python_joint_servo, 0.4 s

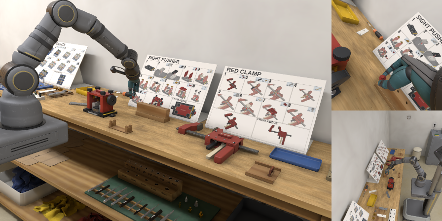R joints 15 27 -4 99 50 34 -69, 554 -75 96, -2 9 -100, 97 26 0, 6, tips 13 24 105, 13 50 106, 5 37 55. Torso joints 560. Base. Camera -444 -924 422, 80 53 -28, 57 -82 7
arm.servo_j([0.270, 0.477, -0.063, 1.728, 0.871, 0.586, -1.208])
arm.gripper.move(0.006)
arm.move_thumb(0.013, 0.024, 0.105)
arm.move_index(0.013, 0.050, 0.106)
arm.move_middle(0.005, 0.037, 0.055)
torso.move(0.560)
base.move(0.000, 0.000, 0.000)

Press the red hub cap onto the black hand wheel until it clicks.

arm.servo_j([0.217, 0.348, -0.129, 1.917, 0.752, 0.291, -1.289])
arm.gripper.move(0.000)
arm.move_thumb(0.014, 0.032, 0.103)
arm.move_index(0.014, 0.044, 0.104)
arm.move_middle(0.005, 0.037, 0.056)
